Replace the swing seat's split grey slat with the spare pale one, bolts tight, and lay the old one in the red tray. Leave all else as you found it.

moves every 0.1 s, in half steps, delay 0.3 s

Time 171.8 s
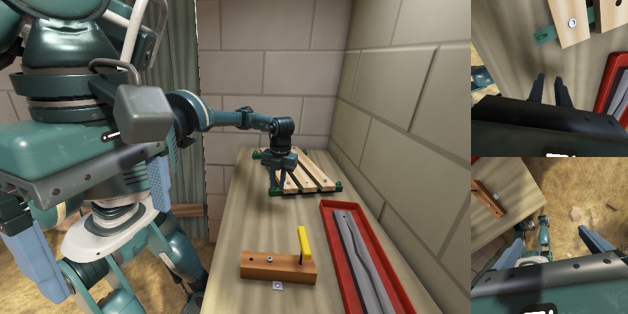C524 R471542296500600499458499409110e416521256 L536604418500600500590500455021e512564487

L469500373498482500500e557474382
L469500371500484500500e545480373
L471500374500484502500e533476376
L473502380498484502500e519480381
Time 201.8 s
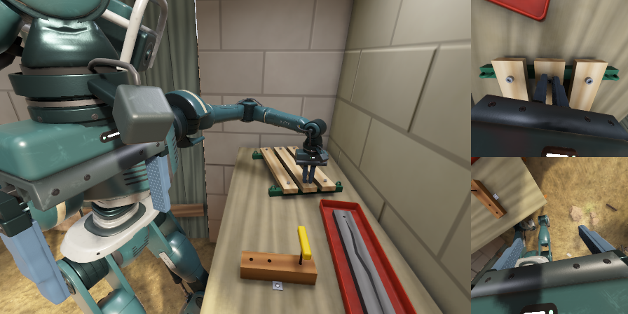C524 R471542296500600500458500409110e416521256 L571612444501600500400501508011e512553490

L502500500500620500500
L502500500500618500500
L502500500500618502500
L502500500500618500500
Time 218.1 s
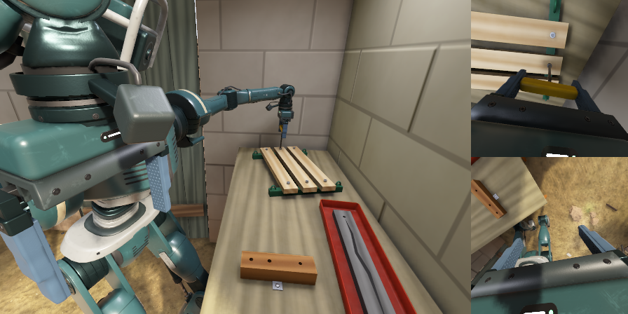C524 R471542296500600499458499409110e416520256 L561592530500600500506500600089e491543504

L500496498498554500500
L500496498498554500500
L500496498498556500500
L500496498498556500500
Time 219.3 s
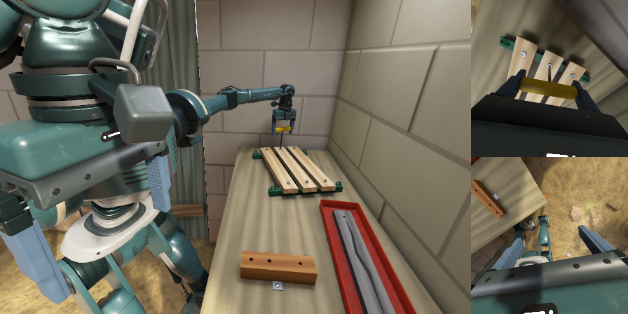C524 R471542296500600499458499409110e416520256 L561592530500600500596500527089e491543504

L500500500500496500500
hold
hold
hold
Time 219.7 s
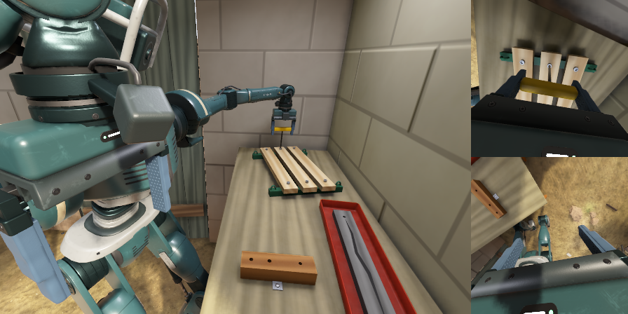C524 R471542296500600499458499409110e416520256 L561592530500600500600500503089e491543504

hold
L500498500500492500500
L500494500500486500500
L500486500
L500480500
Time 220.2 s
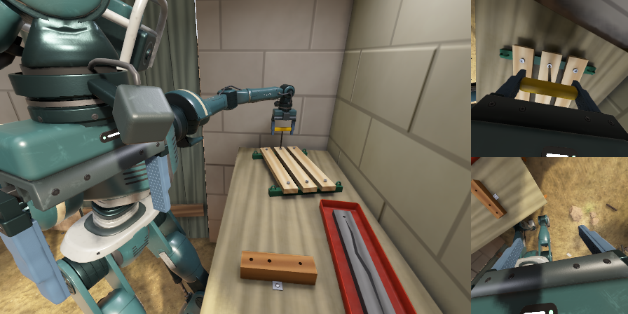C524 R471542296500600500458499409110e416520256 L561592530500600500600500509089e491543504

L498484500
hold
hold
hold
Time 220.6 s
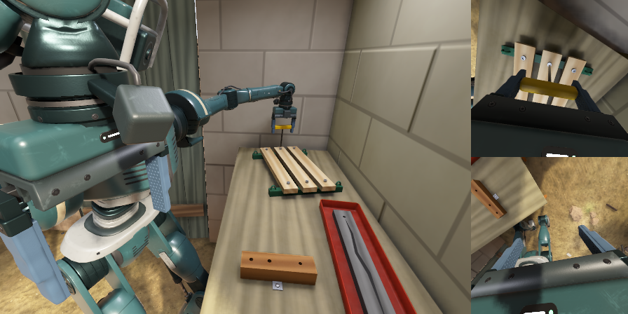C524 R471542296500600500458499409110e416520256 L561589530500600500599500515089e492543504

L504498476500474500500
L508494450500448498500
L509492426502426498500
L510492413500410500500
L513490407500402500500
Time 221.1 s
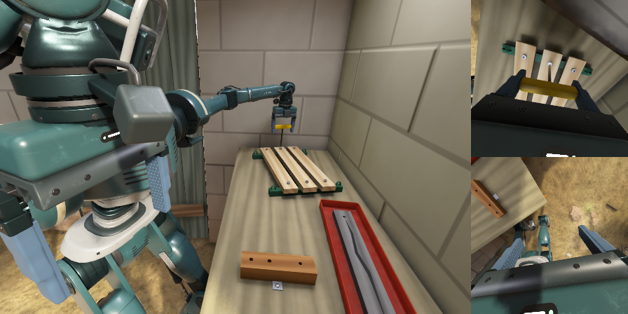C524 R471542296500600499458499409110e416520256 L561588529500600499598500522089e491543504

L513490405500398498500
L513490403500398498500
L513490403498398498500
L513492403500396500500
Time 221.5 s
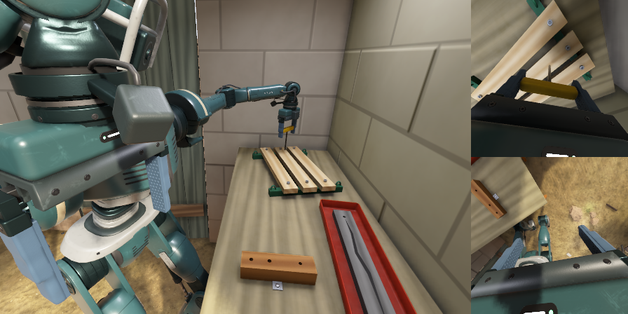C524 R471542296500600499458499409110e416520256 L563586511500600500567500575089e490542505

L511490403500396500500
L513490399500394500500
L513490401500394498500
L513490401500394498500
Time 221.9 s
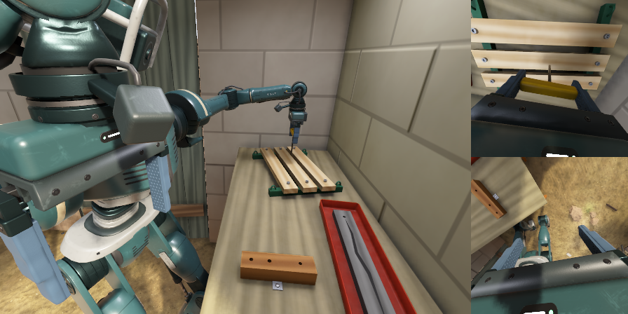C524 R471542296500600499458499409110e416520256 L565585493501600500507500600089e494543503

L511490399498394498500e550514468
L511490399498394500500e551510464
L511492401500394500500
L510500411500406500500
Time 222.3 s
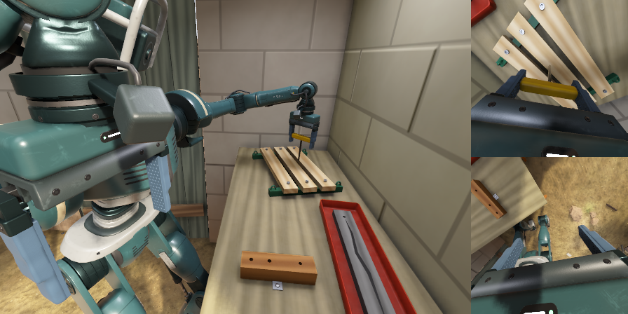C524 R471542296500600499458499409110e416520256 L568582469501600500427500569089e503548498

L509510424500420500500
L505518454498448500500
L501520482498478500500
L500514498
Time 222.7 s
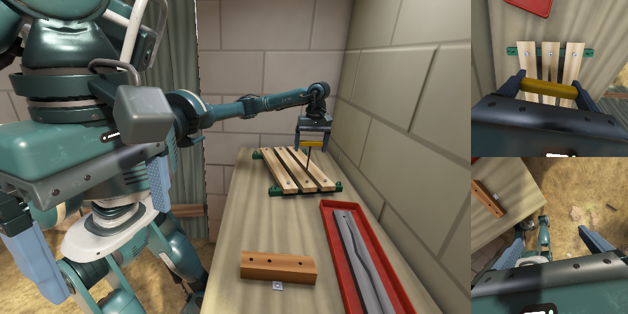C524 R471542296500600500458499409110e416520256 L571581447500600500400500501089e514550489

hold
hold
hold
hold
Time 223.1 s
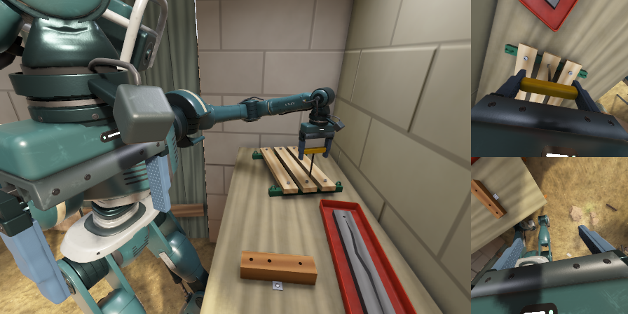C524 R471542296500600499458499409110e416520256 L572585441500600499403500477089e516552486

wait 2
L493512510503500492500
L487522517503500484500
L485522513503500484500
L488516503503500486500
L494514498
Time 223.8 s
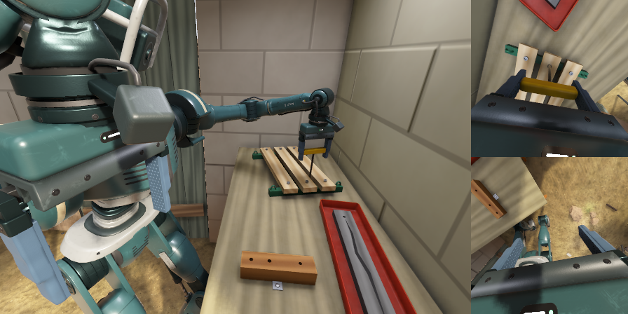C524 R471542296500600500458500409110e416520256 L571586442502600500403502477089e515552487

L498512500
L498508500
L496504500
L494502498
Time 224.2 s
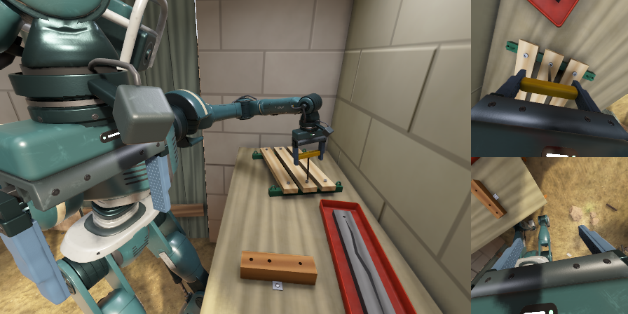C524 R471542296500600500458500409110e416520256 L569590444512599502403512477089e509551492

L494502498500500502500
L498502500497502508500
L502502500497506514500
L504502500499524518500
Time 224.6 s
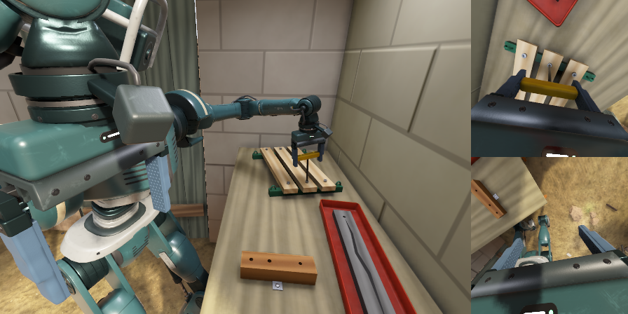C524 R471542296500600500458500409110e416520256 L568591444512599502403512477089e509551493

L506502500499546518500
L506504502499570514500
L504504502499588508500
L502504500500596504500
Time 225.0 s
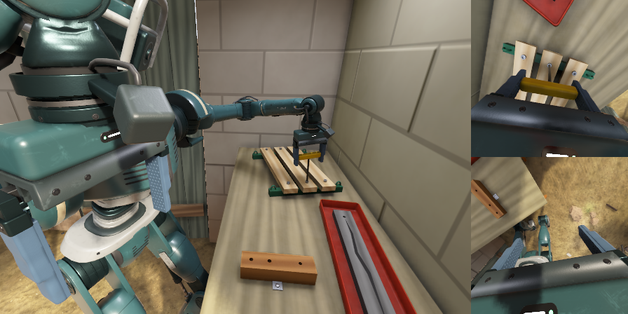C524 R471542296500600500458499409110e416520256 L569591444506600501401507485089e511552491

L502504500502600504500
L502506500502598502500
L500508500500584502500
L500508500500552502500
